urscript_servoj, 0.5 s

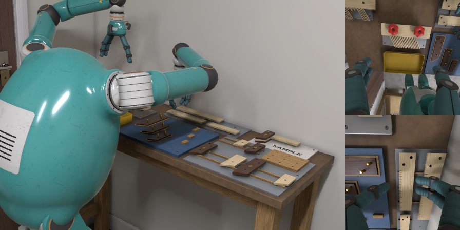R joints 105 33 -65 69 84 -97 55, 579 -34 43, 0 -1 -100, 100 4 0, 50, tips 0 -34 132, 12 33 132, -12 33 132. L joints 122 74 -66 106 -65 106 -25, 439 198 237, 0 0 -100, 0 -100 0, 126, tips 0 75 145, 12 -74 147, -12 -74 147. Torso joints 418. Base. Camera -854 -1062 640, 76 56 -34, 61 -79 5
servoj([1.8323, 0.5761, -1.1296, 1.2078, 1.4658, -1.6901, 0.9668]) # right
rq_move(155) # right
set_thumb([0.000, -0.034, 0.132]) # right
set_index([0.012, 0.033, 0.132]) # right
set_middle([-0.012, 0.033, 0.132]) # right
servoj([2.1327, 1.2903, -1.1457, 1.8568, -1.1369, 1.8471, -0.4374]) # left
rq_move(0) # left
set_thumb([0.000, 0.075, 0.145]) # left
set_index([0.012, -0.074, 0.147]) # left
set_middle([-0.012, -0.074, 0.147]) # left
set_torso([0.418])
set_base([0.000, 0.000, 0.0000])

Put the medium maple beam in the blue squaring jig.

servoj([1.8214, 0.5399, -1.1408, 1.1423, 1.4368, -1.6613, 0.9928]) # right
rq_move(168) # right
set_thumb([0.000, -0.031, 0.129]) # right
set_index([0.012, 0.028, 0.130]) # right
set_middle([-0.012, 0.029, 0.130]) # right
